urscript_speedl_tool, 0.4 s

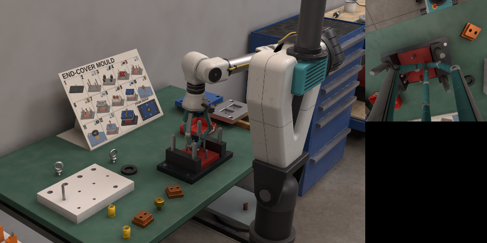R 58 802 1529, 0 100 0, -99 0 -13, 3, tips 0 -8 199, 7 4 199, -6 4 199. Base. Camera 1735, 1 42 91, 100 -3 0

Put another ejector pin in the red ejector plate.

speedl(in_tool([-0.001, 0.001, 0.013, 0.00, 0.00, 0.00]), a=5)
rq_move(255)
set_thumb([0.000, 0.000, 0.000])
set_index([0.000, 0.000, 0.000])
set_middle([0.000, 0.000, 0.000])
set_base([0.000, 0.000, 0.000])
